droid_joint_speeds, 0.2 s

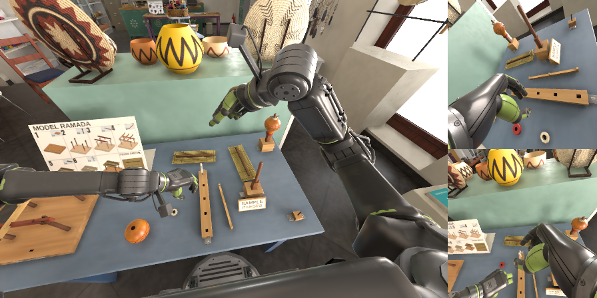R joints 68 29 -38 125 59 -101 104, 444 -34 1171, 3 68 -73, 95 -25 -19, 19, tips 15 23 124, 15 71 125, 6 43 74, -10 40 66, -22 39 60. L joints 91 49 -118 129 -136 40 -132, 368 88 901, 1 0 -100, -60 80 -1, 25, tips 15 -27 125, 23 -67 125, 7 -67 125, -10 -40 66, -22 -39 60. Torso joints 453. Base. Head -8 48. Camera 102 -11 1420, 66 -9 -74, -14 -99 0

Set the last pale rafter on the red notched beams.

[0.01, 0.00, 0.01, 0.00, 0.01, -0.01, 0.00, 0.81, 0.000, 0.000, 0.000, 0.000, 0.000, 0.000, 0.000, 0.000, 0.000, 0.000, 0.000, 0.000, 0.000, 0.000, 0.000, 0.04, -0.72, -0.04, -0.36, 0.37, -0.28, -0.45, 0.73, 0.000, 0.000, 0.000, 0.000, 0.000, 0.000, 0.000, 0.000, 0.000, 0.000, 0.000, 0.000, 0.000, 0.000, 0.000, -0.005, 0.000, 0.000, 0.00, 0.00, 0.00]
